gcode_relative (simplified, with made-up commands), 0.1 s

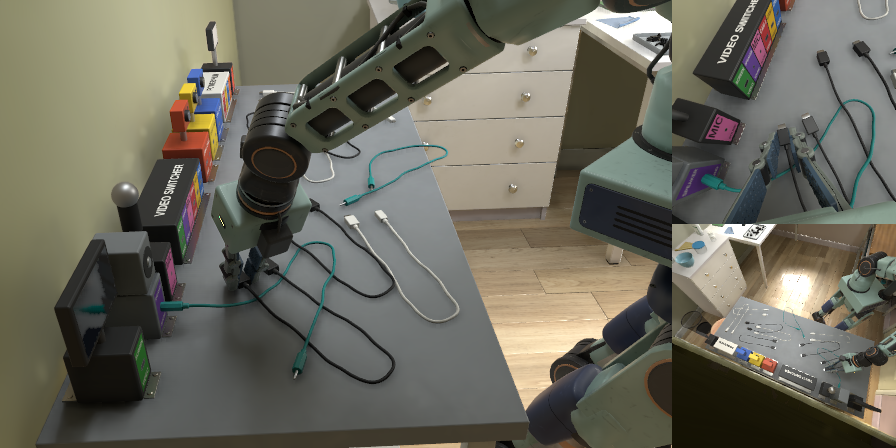R 414 426 824, 49 -10 -87, -21 -98 -1, 18. Base. Camera -175 813 1313, 62 -59 -51, -70 -71 -2

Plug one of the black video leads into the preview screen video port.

G91 G1 X0.0 Y0.0 Z4.5 A0.0 B0.0 C0.0 S10.0
